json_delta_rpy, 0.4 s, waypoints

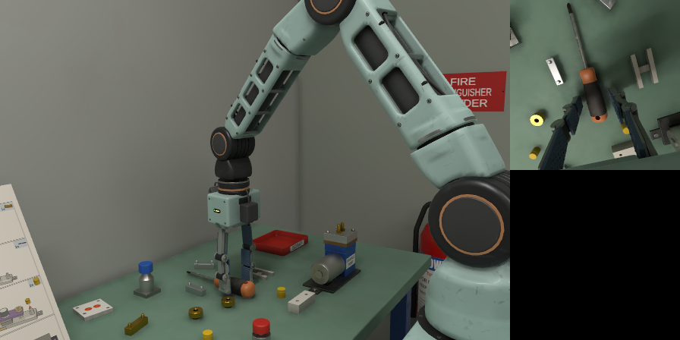R 499 -78 33, 1 0 -100, -9 -100 0, 52. Base. Camera -69 605 402, 59 -79 -16, -80 -60 -2

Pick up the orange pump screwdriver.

{"arm": {"position": {"x": -0.3, "y": 0.3, "z": -7.6}, "rotation": {"roll": 0.0, "pitch": 0.2, "yaw": 0.0}, "grip": 0.20}, "base": {"forward": 0.0, "left": -0.1, "turn_left": 0.0}}
